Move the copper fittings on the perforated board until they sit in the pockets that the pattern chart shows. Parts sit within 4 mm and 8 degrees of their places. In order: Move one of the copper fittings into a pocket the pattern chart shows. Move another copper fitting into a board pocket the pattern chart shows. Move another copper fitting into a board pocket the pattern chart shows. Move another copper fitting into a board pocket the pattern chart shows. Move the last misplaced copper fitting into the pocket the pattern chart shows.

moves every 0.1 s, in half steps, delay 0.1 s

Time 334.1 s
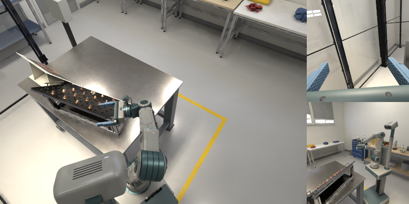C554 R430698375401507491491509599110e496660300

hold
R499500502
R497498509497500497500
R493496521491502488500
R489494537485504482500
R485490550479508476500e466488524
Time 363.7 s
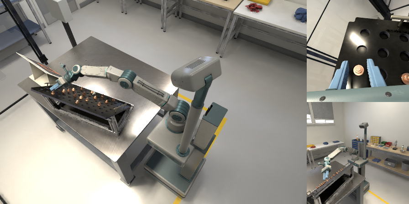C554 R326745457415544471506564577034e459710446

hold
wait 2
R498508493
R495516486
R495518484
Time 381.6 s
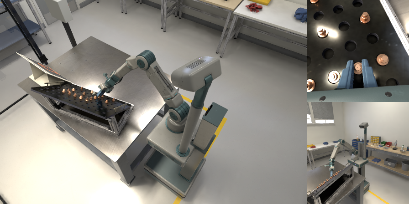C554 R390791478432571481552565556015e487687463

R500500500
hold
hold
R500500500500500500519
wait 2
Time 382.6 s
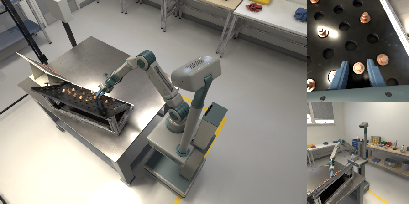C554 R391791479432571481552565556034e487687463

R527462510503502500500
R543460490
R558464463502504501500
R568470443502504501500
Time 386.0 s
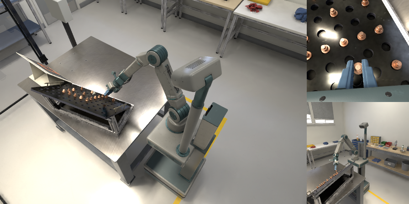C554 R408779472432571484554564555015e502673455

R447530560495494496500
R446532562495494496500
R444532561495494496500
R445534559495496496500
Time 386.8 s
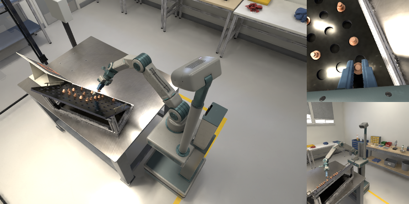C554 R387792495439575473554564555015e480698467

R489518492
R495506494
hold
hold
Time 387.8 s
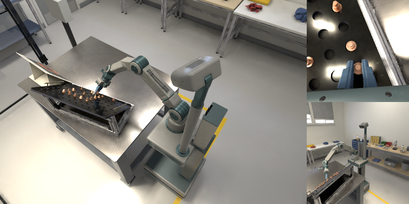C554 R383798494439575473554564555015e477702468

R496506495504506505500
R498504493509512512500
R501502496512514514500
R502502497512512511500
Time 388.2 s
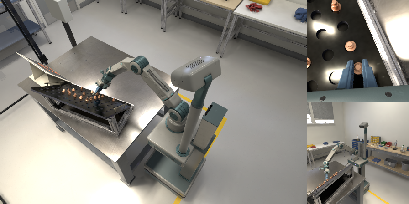C554 R382799492436573477554564555015e478701468

R502502497
R502500497503504502500
hold
hold
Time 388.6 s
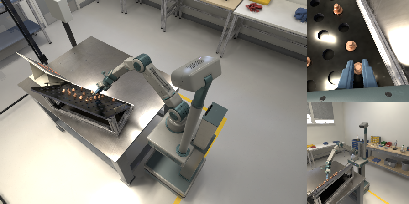C554 R383800492431571485554563556015e481699469

hold
hold
R500500500500500500520
hold
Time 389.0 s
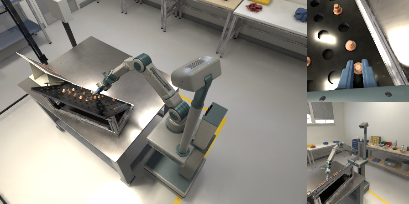C554 R383800492431571485554563555015e481699469

hold
hold
R502494504
R505484514
R516474519
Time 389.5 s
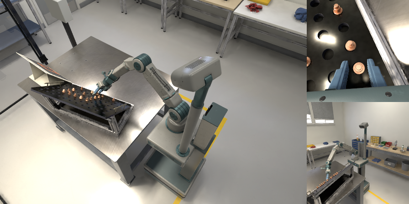C554 R383800492431571485554563555035e481699469

R532470517
R555474504502502501500
R573486483502504501500e567456518
R588496469503504502500e579458525
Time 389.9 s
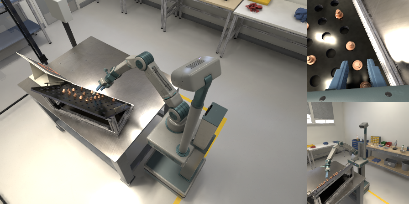C554 R389794495431571486554563555035e486694469

R593500463503504502500
R593500463502504501500
R592502461502504501500
R579506465502504501500
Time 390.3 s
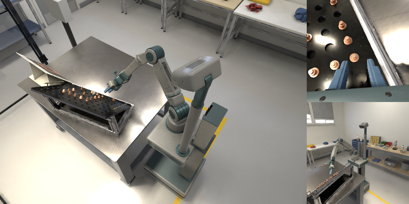C554 R407794488429570490555563555035e503686474

R560510467
R533512472
R513512482500500500500
R503508492
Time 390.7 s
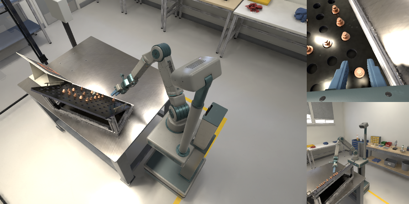C554 R419795481429570492556563554035e510681473

R498504499
hold
hold
hold
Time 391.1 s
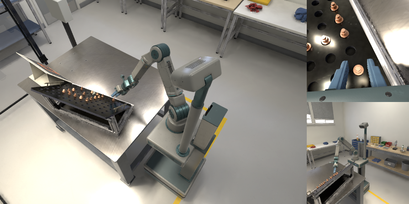C554 R419796480429570492556563554035e509681472

R496508492
R494518485
R493520482
R495514486
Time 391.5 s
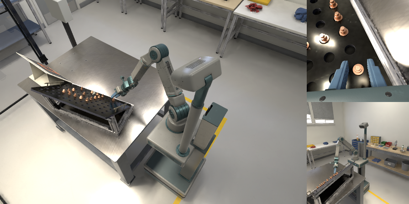C554 R418798478429570492556563554035e507682472

R498508493
hold
hold
hold
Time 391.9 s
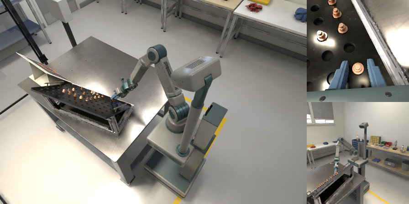C554 R418800477429570492556563554035e504683471

R500498500499500502465
hold
hold
hold
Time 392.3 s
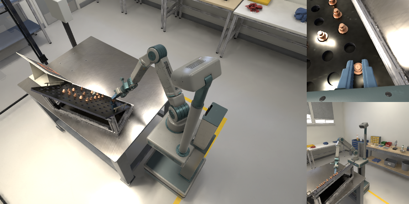C554 R418800477428569492555564554015e504683472

R502496504
R506488509
R507478518
R507470528
R489468534
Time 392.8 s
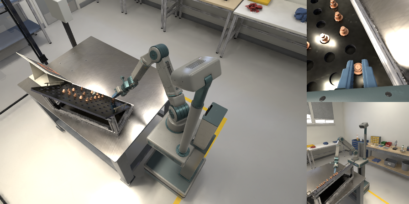C554 R419797479428569492555564554015e507682472

R459474541500498500500
R430484543500496500500
R411492545500494500500
R404496541498492499500
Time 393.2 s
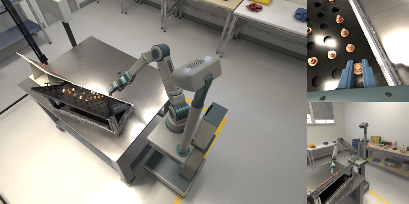C554 R410792488429569490554564555015e509685476

R401498538497490498500
R401500538496492499500
R403500539497492500500
R403500539497492500500
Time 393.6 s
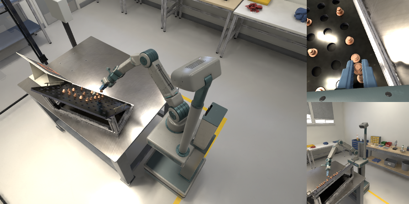C554 R390793496430570484551564557015e492692473

R403498539498490499500
R403500539497490500500
R404502538497492500500
R419510524499494502500
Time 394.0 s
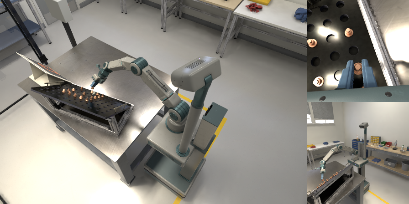C554 R371793504432570477548565559015e476708471

R442520501499496502500
R468522489
R484514491
R494504495
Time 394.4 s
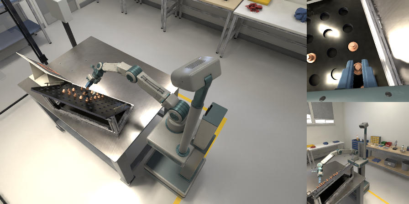C554 R360797505433570475546565560015e467724471

R500500497500500500500
R501500498
hold
hold
R500504497
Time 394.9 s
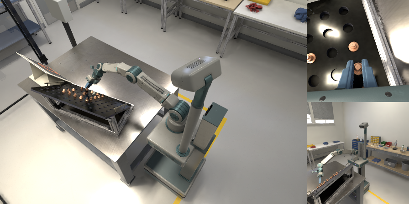C554 R360797504433570475546565560015e467725471

R499508494
R498510493
R495508496502500501500
R495506496505506506500
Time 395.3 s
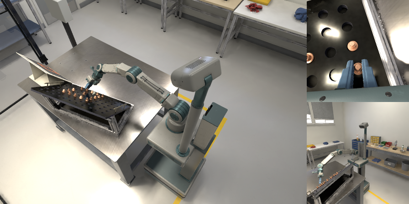C554 R360798503433570475546565560015e467726470

R499504494509512512500
R502502494510514513500
R504502495509512512500
R502502497505508506500
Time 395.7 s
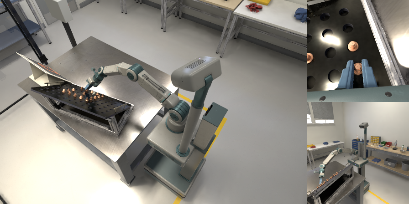C554 R359799502427566484546565561015e469720470

R501500498
hold
hold
hold
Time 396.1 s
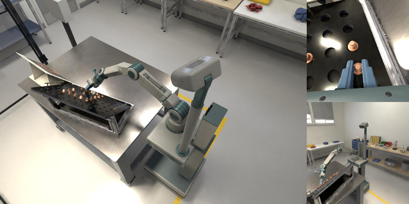C554 R359800502425565488546565560015e470718471

R501500498502500501520
hold
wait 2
R500500503
R503490510
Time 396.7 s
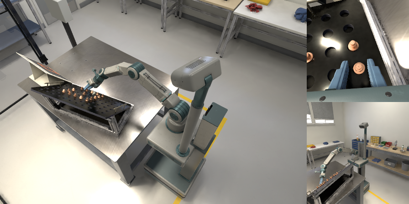C554 R359800502425565488546565561035e470718471

R508478516
R513460512
R518450496500498503500
R517442468501498506500
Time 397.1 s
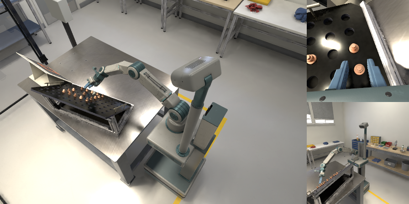C554 R361796504425565488546565561035e472715471

R517442440502496507500
R516440422504496505500
R516444422504496505500
R511460433504496505500
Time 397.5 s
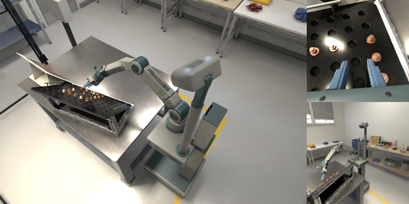C554 R364784494422562487542566563035e478702469

R506480449502496504500
R501496468
R499502484
R499504494
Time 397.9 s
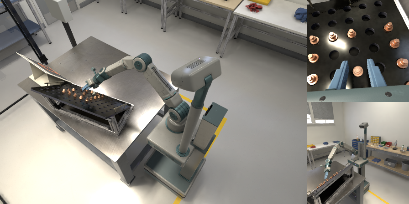C554 R365779483421560487539566565035e482696467

hold
hold
hold
R498510493
R494518488
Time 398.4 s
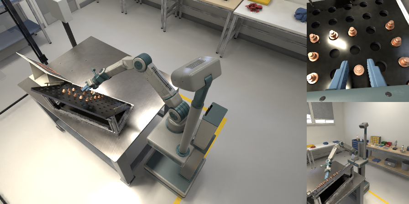C554 R365779482421560487539566565035e482696467

R494520485
R496512489
R498506493
R500504497
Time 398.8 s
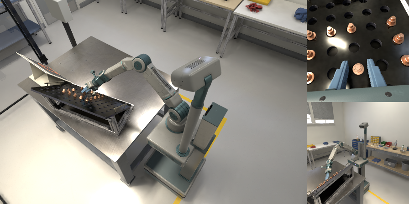C554 R364782480421560487539566565035e481698468

hold
R500500500
hold
R500500500500500500465
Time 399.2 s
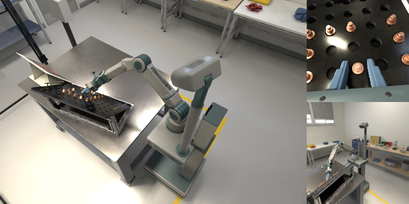C554 R364783480421560487539566565035e481698468

R500500500
hold
hold
R502496504
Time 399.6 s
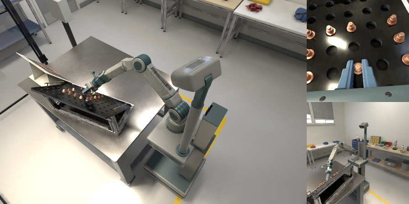C554 R364783480421560487539566565015e481698468

R504488511
R507478520
R508470529
R495474539500502503500
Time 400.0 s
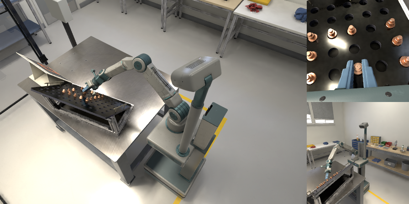C554 R365780482421560487539566565015e481697468

R474486551502504507500
R454506561504506508500
R443518562506508509500
R438524556506508512500
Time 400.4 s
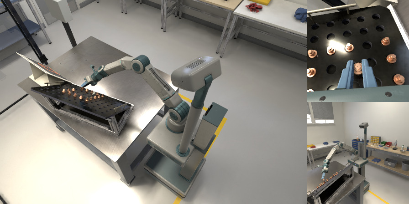C554 R359779493419557490538566565015e479700468

R437526553506508512500
R445530539504508511500
R459534514504506508500
R475530496
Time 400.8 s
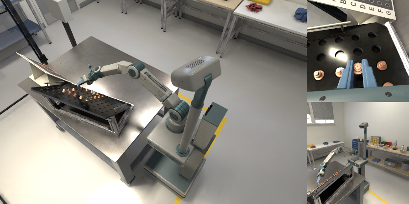C554 R348785502415552496537566565015e471715470

R488518493500502503500
R496506495
hold
R501500498
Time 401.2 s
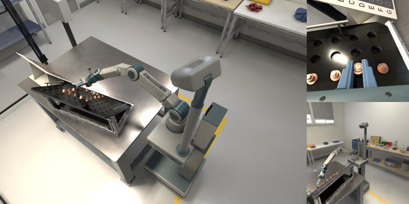C554 R345788500414550497536566565015e469720471

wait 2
R500504497502500501500
R498508493
R499510492
R499506492
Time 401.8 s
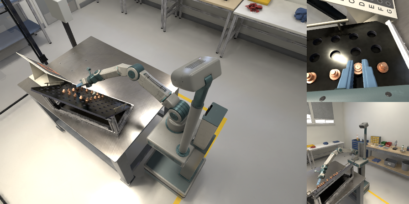C554 R345789500413550498536566566015e470721472

R499506494498494493500
R498508493492488487500
R493510492492486484500
R493512492492488487500
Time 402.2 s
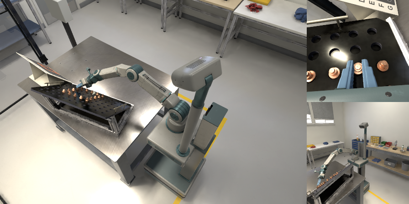C554 R345790499415553493536566566015e467721469

R493512492494492491500
R495512494498496493500
R495512494500498497500
R493512492
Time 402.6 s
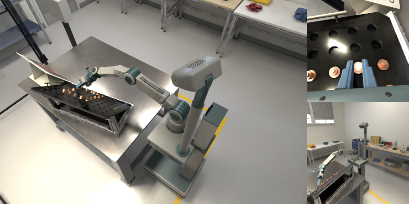C554 R345790499420558487537566566015e464725466

hold
hold
R496506499
R498500503498498499500
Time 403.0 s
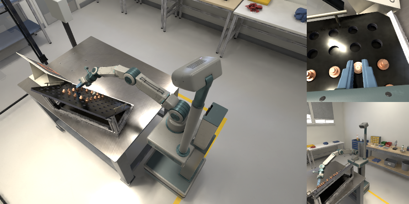C554 R345790499420558487537566566015e464725466

R500494510498496496500
R502488511498496496500
R503488510498496496500
R505492506498498496500
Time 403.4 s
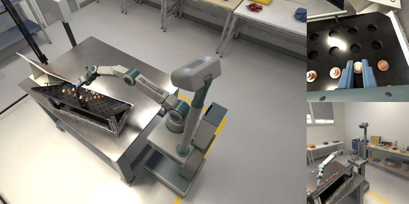C554 R345789500421560484536566566015e463726466

R504496505
hold
hold
hold
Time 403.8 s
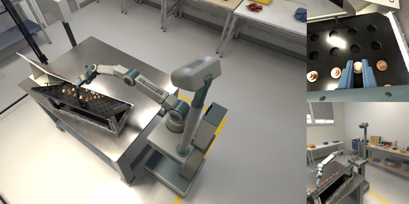C554 R345788501422561483537566566015e463727466

hold
R498506493
R495512486500498500500
R495512486
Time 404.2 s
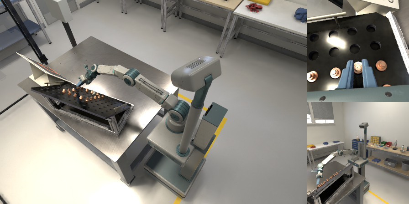C554 R345788500422561483537566566015e463727466

R499508492
R498506496496494495500
R495508496493488490500
R493508500492488487500
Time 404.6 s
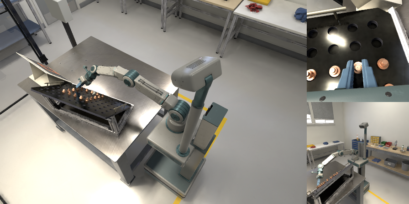C554 R345790499424562480536566566015e462729466

R497506498496492489500
R502502497498496493500
hold
hold
